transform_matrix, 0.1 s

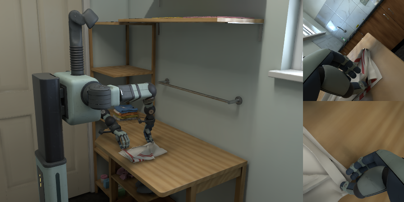R 499 7 30, 1 -51 -86, 14 85 -50, 15, tips 13 26 105, 17 53 105, 3 53 105, -11 53 102. L 313 14 31, 0 -49 -87, -7 87 -49, 17, tips 13 -24 105, 18 -54 105, 3 -54 105, -11 -54 103. Base. Camera -467 -1392 726, 55 80 -25, 82 -57 1
right matrix: -0.991 0.135 0.008 0.499 0.112 0.853 -0.511 0.007 -0.076 -0.505 -0.860 0.030; gripper: 0.015; thumb: 0.013 0.026 0.105; index: 0.017 0.053 0.105; middle: 0.003 0.053 0.105; ring: -0.011 0.053 0.102
left matrix: -0.998 -0.069 -0.003 0.313 -0.059 0.870 -0.490 0.014 0.036 -0.488 -0.872 0.031; gripper: 0.017; thumb: 0.013 -0.024 0.105; index: 0.018 -0.054 0.105; middle: 0.003 -0.054 0.105; ring: -0.011 -0.054 0.103
base: 0.000 0.000 0.000

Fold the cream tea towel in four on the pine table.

right matrix: -0.991 0.134 0.006 0.498 0.118 0.890 -0.440 0.011 -0.064 -0.436 -0.898 0.028; gripper: 0.016; thumb: 0.012 0.024 0.105; index: 0.018 0.054 0.105; middle: 0.003 0.054 0.105; ring: -0.011 0.055 0.102
left matrix: -0.998 -0.067 -0.002 0.312 -0.060 0.904 -0.422 0.018 0.030 -0.421 -0.906 0.031; gripper: 0.018; thumb: 0.012 -0.024 0.105; index: 0.018 -0.056 0.105; middle: 0.003 -0.056 0.105; ring: -0.011 -0.056 0.103
